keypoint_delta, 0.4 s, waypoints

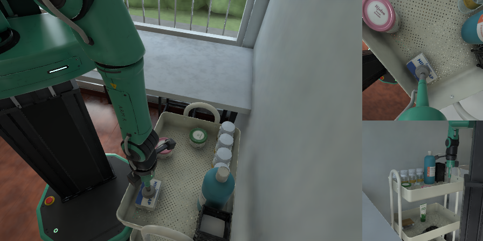R -70 659 270, 0 100 0, 74 0 -67, 40. Camera 1388, 4 75 66, 100 -5 0

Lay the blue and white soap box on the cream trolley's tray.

R500500500529501474470501527
